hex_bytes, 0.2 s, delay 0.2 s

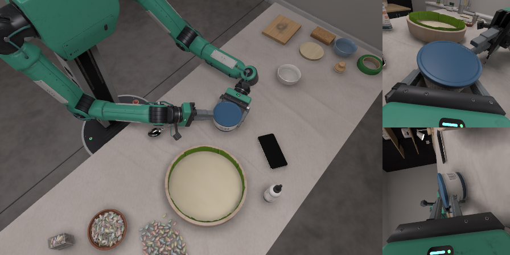R 76 903 548, 96 25 14, -24 97 -4, 22. L 156 955 565, -48 40 -78, -85 0 52, 106. Camera 976, 0 88 48, 100 0 0

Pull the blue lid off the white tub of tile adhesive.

7FB7FF80C800800800CCA800800800800800800200
